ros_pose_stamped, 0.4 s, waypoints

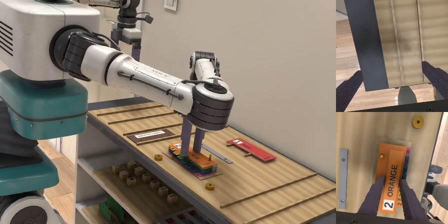R 380 -271 855, 0 0 -100, -100 -1 0, 35. L 410 179 953, 0 0 -100, 0 -100 0, 128. Base. Camera -401 -1131 1399, 58 73 -35, 80 -58 11
right_pose: {position: {x: 0.3799, y: -0.2713, z: 0.8552}, orientation: {x: 0.709, y: -0.705, z: -0.001, w: 0.000}}
right_gripper: {position: 0.0353}
left_pose: {position: {x: 0.4101, y: 0.1791, z: 0.9528}, orientation: {x: 1.000, y: 0.001, z: 0.000, w: 0.000}}
left_gripper: {position: 0.1280}
base: {forward: 0.0000, left: 0.0000, turn_left: 0.000}

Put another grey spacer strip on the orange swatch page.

right_pose: {position: {x: 0.4220, y: -0.2273, z: 0.8847}, orientation: {x: 0.710, y: -0.705, z: -0.001, w: 0.000}}
left_pose: {position: {x: 0.4101, y: 0.1792, z: 0.9528}, orientation: {x: 1.000, y: 0.001, z: 0.000, w: 0.000}}
